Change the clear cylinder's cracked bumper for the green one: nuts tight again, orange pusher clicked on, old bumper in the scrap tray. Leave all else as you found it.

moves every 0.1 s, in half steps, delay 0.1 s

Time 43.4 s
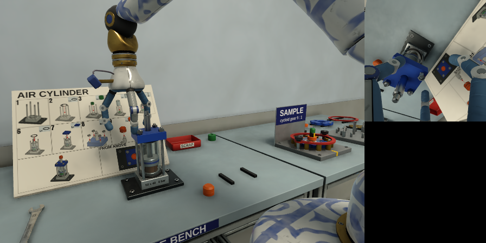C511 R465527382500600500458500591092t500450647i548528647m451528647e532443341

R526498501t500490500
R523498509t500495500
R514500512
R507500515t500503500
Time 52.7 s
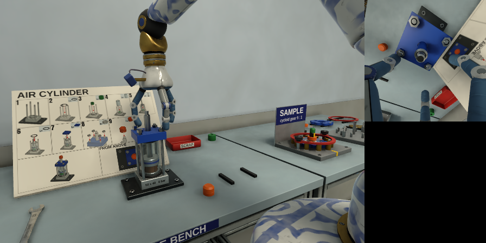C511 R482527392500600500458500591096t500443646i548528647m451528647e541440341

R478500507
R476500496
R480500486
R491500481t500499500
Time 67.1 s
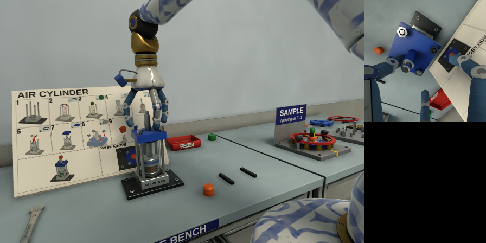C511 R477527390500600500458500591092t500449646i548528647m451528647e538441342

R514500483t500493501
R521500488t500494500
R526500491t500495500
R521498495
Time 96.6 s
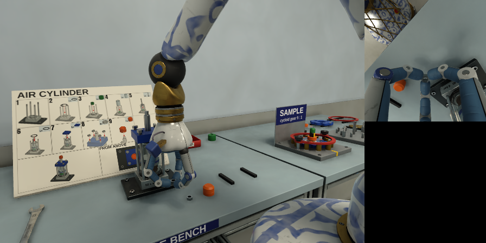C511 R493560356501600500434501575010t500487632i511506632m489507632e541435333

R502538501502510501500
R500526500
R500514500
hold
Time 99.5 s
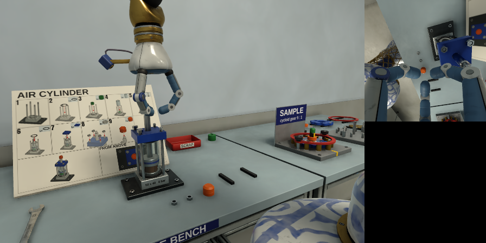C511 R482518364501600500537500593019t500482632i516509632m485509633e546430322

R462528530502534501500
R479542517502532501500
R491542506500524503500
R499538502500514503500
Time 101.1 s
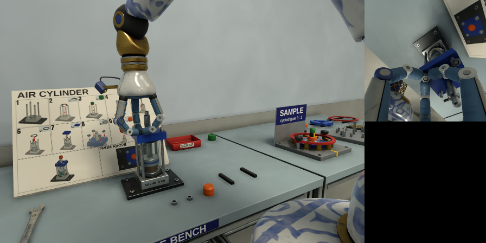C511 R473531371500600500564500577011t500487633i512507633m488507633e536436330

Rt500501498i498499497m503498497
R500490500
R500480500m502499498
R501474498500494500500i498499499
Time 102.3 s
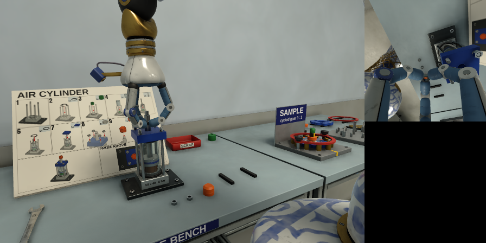C511 R480525359500600500534500594010t500488632i512507632m489506632e545430321

R518534471500462500500
R511546481500460500500
R506554487500460500500
R503562495500462500500
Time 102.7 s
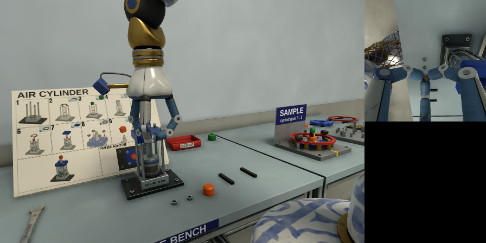C511 R484531353500600500506500600010t500488632i512507632m489507632e547429319

R501566498500462500500
R500568500500462500500
R499566502500462500500
R502568501500462500500e476522542
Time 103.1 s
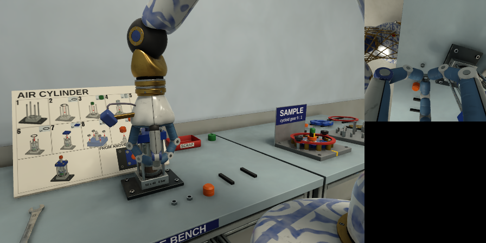C511 R484545352500600500478500598010t500488632i512507632m489507632e542432325

R502566501500462500500
R500564500500462500500
R500558500502466501500
R500546500500474503500
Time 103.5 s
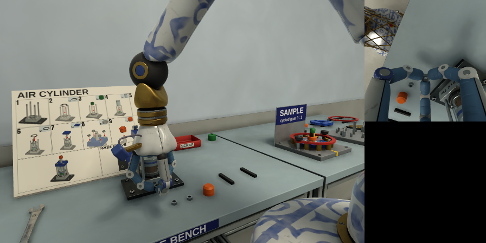C511 R484559352501600500452501587010t500488632i512507632m489507632e536437333

R500534500499484502500
R500526500500492500500
R500522500
R500512500
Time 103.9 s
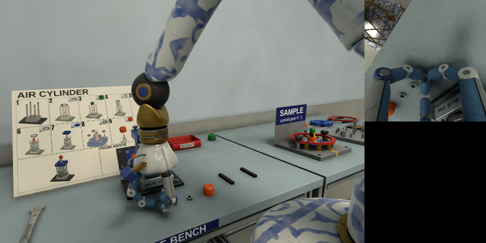C511 R484568352500600499440501580010t500488632i512507632m489507632e533441337

hold
hold
Rt500501500i499500500m501499500
Rt500500499i499500500m500499500
R500498500t500499500i501500500m499500500
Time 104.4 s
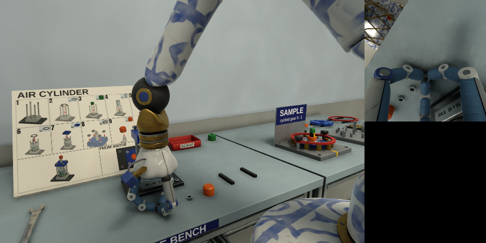C511 R484569352500600500440500580010t500488632i512507632m489507632e532442338

R500494500t500498500i502501500m498501500
R500484500t500497500i503501500m498502500
R500468500i502502500m498502500
R500446500500502500500t500497500i501501500m498501500
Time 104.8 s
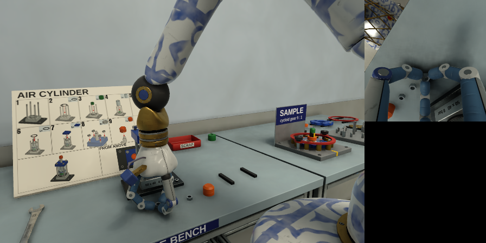C511 R484568352500600500440500580014t500486632i514507632m487507632e532441337

R500424500500504500500m498501500
R500406500500504500500
R501396498500504500500
R500392500500504500500
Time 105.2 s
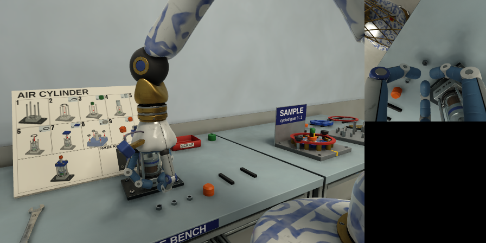C511 R484553352500600500442500581018t500483632i515508632m485509632e540435331

R500390500498506499500
R500390500498506499500
R499394502498504499500
R495404511498504499500
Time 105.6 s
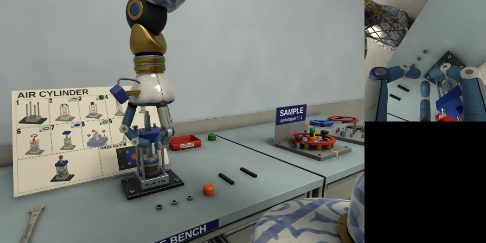C511 R484530352499600500445499583018t500483632i515508632m485509632e549429320

R487420525498506499500
R473450549498506499500
R460478575501506498500
R450496592
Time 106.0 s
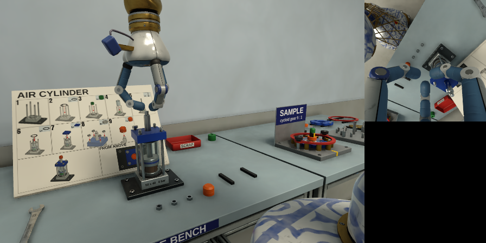C511 R482513357500600500448500585018t500483632i515508632m485509632e550428319

R449502594500504500500
R452510589500506500500e454546576
R458520578502506501500
R472544554502506501500
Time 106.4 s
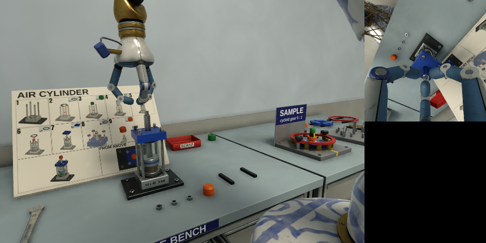C511 R472513376501600499451501587018t500483632i515508632m485509632e540437335

R486564527502504501500
R495566511
R498554503502502501500
R500538500
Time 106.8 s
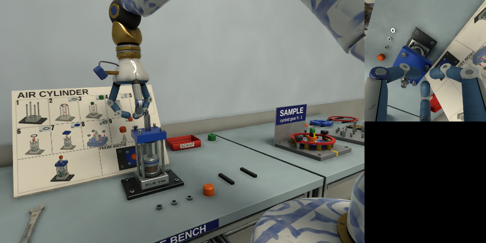C511 R468525383501600499453501588018t500483632i515508632m485509632e535443342

R500528500
R500516500
hold
hold
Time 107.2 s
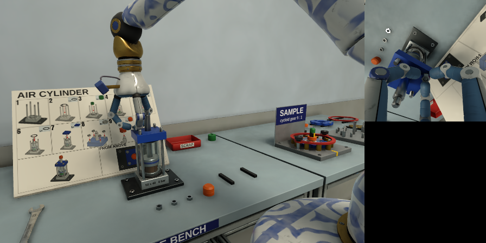C511 R468531383500600500454500589018t500483632i515508632m485509632e534444343

hold
Rt500502500i498499500m502499500
Rt500505500i496498500m504498500
hold
Rt500504500i496498500m504498500
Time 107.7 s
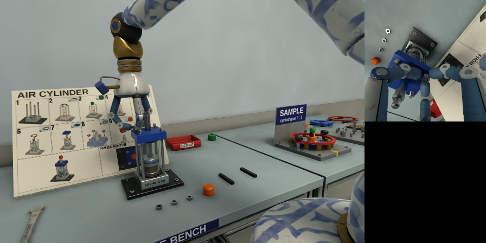C511 R468531383500600500454500589015t500485632i513508632m486508632e534444343

Rt500504501i496498500m504497500
Rt500500499i498499499m502499499
R500498500t500500499i498499498m502498498
R500492500
R500480500m502499498
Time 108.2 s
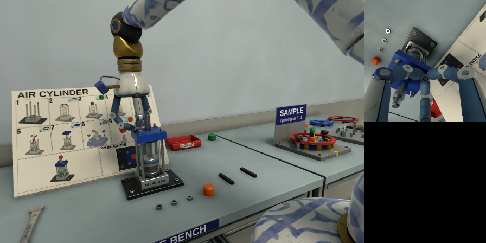C511 R468531383500600500454500589010t500487632i511507633m488507633e534444343

R501470498
R502462497
R505448486500496500500
R508438471
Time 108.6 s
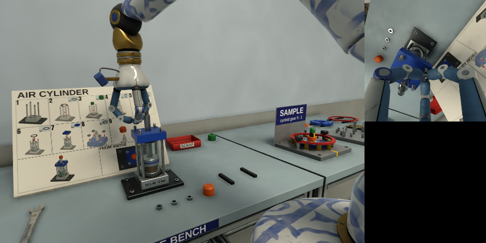C511 R468525383500600500454500589010t500487632i511506632m488507632e535442341

R513446443500494500500
R519464418500494500500
R523484404500494500500
R524504400498496499500
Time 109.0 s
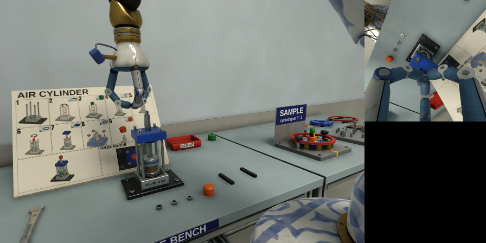C511 R470515372499600501450499587010t500487632i511506632m488507632e540435333

R522528406498494499500t500501499
R520552419498494499500
R513576443498494499500i499499499
R507592466498494499500
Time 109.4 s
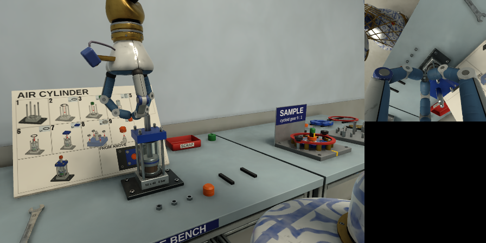C511 R475520353500600501447499585010t500487632i511506632m488507632e546430322

R502602487498494499500
R502602497500496500500
R502604501499496502500
R500602500500494503500e462532544
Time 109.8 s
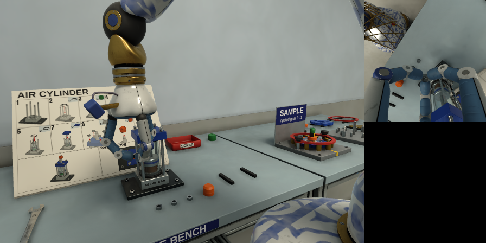C511 R476541348501600500443500582010t500487632i512506632m489507632e540433327

R499596502
R500586500502496501500
R500566500
R502546501
